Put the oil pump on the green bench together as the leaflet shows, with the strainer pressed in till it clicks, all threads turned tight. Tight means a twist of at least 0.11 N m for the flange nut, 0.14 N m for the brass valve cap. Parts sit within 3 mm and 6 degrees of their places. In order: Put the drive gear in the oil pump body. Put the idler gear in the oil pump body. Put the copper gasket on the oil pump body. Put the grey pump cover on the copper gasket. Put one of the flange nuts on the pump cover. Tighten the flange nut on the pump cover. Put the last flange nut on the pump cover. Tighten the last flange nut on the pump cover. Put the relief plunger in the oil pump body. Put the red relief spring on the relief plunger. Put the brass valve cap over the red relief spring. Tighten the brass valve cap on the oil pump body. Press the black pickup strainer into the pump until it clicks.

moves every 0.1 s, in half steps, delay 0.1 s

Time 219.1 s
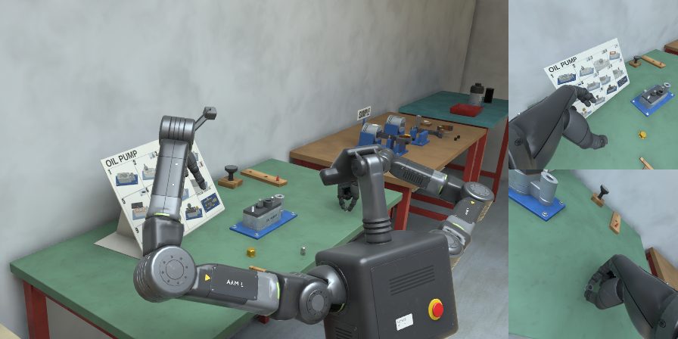C519 R590674664500600500425500566003t515533624i516558626m506543574r490540566l479539559e678644616 L467612551538587533566500425070t515496625i524411626m506411626r490460566l478461560e465626460

R501496498t501513496i502489496m500500497
R496478495500498500500m500500497r500500497l501500497
R485458490502492501500m500500497r500500497
R463450476502480501500i501488496m500500497l501501498e474474516
R441454465500470500500m500500497r500500497l500500498e459470520
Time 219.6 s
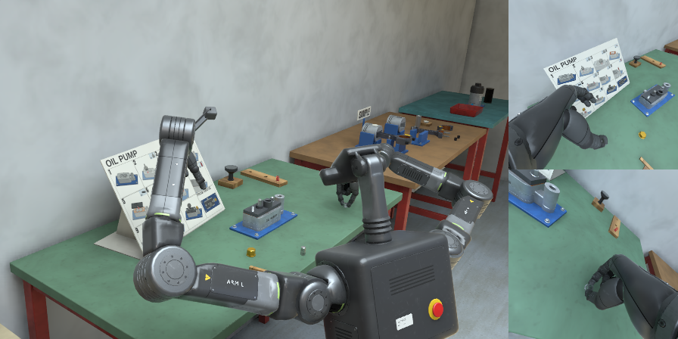C519 R588669663500600500423499563001t515534624i517557625m506544569r490540561l479540555e677643616 L467612551538587533566500425070t515496625i524411626m506411626r490460566l478461560e465626460

R429456459500466500500e449470523
R426460455500464500500m500500497r500501497l500500498
R426462455500464500500
R426464455500462500500
R428470456500464500500m500501497r499501498l500501498
